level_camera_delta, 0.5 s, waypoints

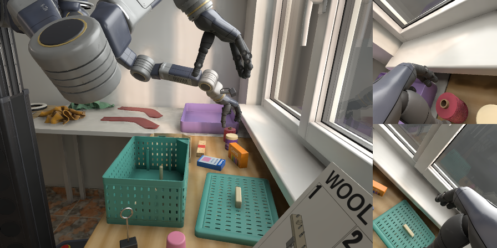R 81 53 583, 0 100 0, 99 0 15, 96, tips 15 -12 123, 21 106 124, 4 106 125, -13 107 122, -28 104 102. L 206 310 1014, 10 99 8, -77 12 -62, 74, tips 15 -2 124, 24 -91 125, 6 -91 125, -10 -41 66, -22 -39 60. Base. Camera 403, 1 30 95, 100 -2 0

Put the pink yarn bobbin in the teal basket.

R500500500 L501539500500500500483t500492500i500510500m501510500r500500500l500500500 B500500500
